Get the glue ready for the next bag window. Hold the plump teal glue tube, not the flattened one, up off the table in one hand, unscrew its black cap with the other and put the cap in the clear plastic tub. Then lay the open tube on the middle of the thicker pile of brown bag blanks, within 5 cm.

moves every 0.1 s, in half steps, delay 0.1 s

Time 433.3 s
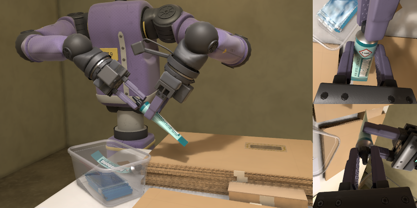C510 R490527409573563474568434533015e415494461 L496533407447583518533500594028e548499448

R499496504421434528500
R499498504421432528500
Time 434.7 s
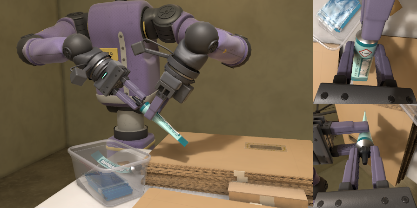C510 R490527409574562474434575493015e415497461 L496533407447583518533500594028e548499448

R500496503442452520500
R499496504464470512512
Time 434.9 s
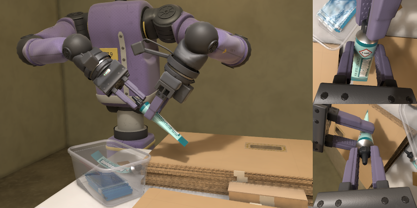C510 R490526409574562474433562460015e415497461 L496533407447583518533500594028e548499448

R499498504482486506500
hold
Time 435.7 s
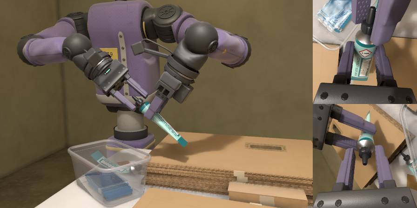C510 R490526409574562474433573484027e415497461 L495533407447583518533500594028e548499448

R499498504577564472500
R499498504577564472500
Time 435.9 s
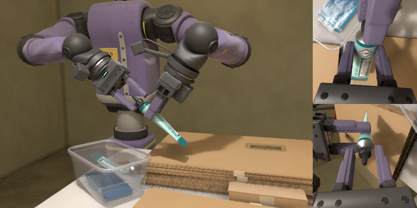C510 R490526409573563474441578522027e415496461 L495533407447583518533500594028e548499448

R499498504577566472500
R499498504577566472500
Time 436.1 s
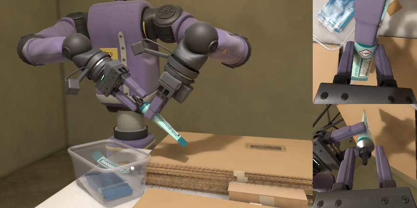C510 R490526409574563474459571557027e415496461 L495533407447583518533500594028e548499448

R499498504575564471500e503494497
R499498504575564471500
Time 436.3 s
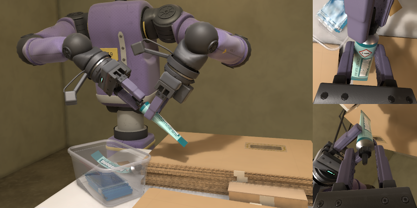C510 R490526409574562474483554583027e415496461 L495533407447583518533500594028e548499448

R497498503575564474500
R499498504575564474500
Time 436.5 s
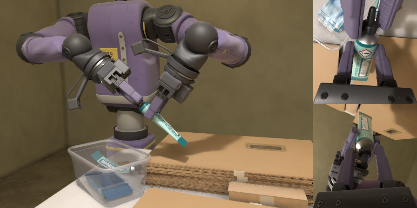C510 R490526409574562474510528595027e415495461 L495533407447583518533500594028e548499448

R499498504577564472500
R499498504577566472500
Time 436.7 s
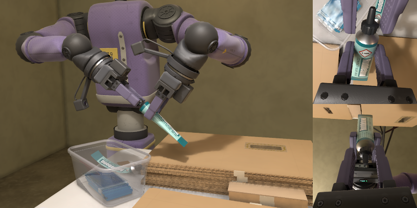C510 R490526409574562474535498594027e415495461 L495533407447583518533500594028e548499448

R499498504577566472500
R499498504575564474500
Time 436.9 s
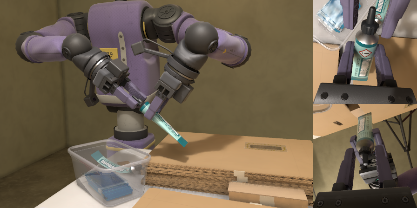C510 R490526409574562474555468577027e415494461 L495533407447583518533500594028e548499448

R499496504575564474500
R499496504575564471500
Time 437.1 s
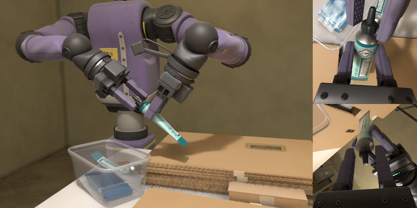C510 R490526409574563474564448557027e415494461 L495533407447583518533500594028e548499448

R499498504575564471500
R499500504577564472500
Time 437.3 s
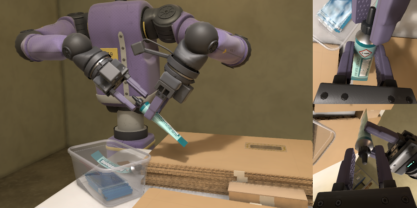C510 R490526409574562474567430523027e414494461 L496533407447583518533500594028e548499448

R499498504575564474500
R499498504575566474500
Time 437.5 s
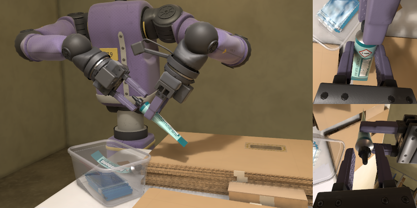C510 R490526409574562474557422476027e414493461 L495533407447583518533500594028e548499448

R499498504577566472500
R499498504573560474500
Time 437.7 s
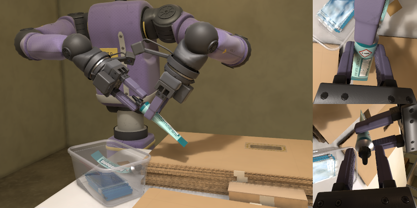C510 R490526409574562473539429441027e414492460 L495533407447583518533500594028e548499448

R499498504544536484500
R499498504515512494500
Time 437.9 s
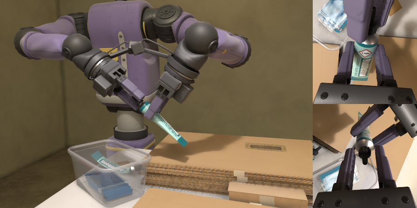C510 R490526409574562474519444420027e414491460 L495533407447583518533500594028e548499448

hold
hold
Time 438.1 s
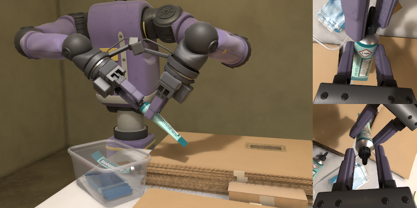C510 R490526409574562474517446418027e414492460 L495533407447583518533500594028e548499448

L499498504500500500496
L499498504500500500508
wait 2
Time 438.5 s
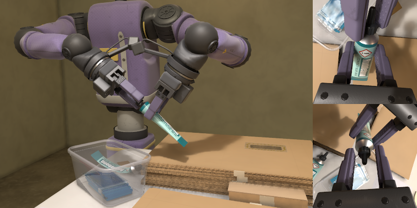C510 R490526409574562474517446418027e414492460 L495533407447583519533500594028e548499448

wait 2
R499498504500500500497
R497498503497500500500
R497496503489492504497
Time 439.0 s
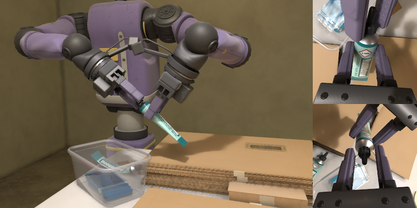C510 R490526409574562474517446418026e414492460 L495533407447583519533500594028e548499448

R499496504475480508497
R499498504453460516500
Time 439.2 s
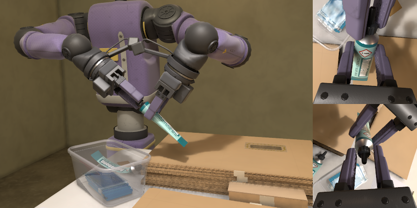C510 R490526409574562474522441422021e414492460 L495533407447583519533500594028e548499448

R499498504434444524497
R499498504426438528500
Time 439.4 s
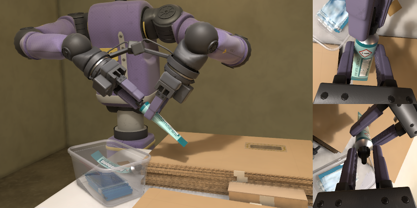C510 R490526409574562474534432434021e414492460 L495533407447583519533500594028e548499448

R499498504423438528497
R499498504425438526500
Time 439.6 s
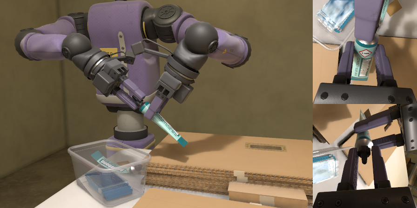C510 R490526409574563474557422474016e414493461 L495533407447583519533500594028e548499448

R499498504425436526497
R499498504425436526500
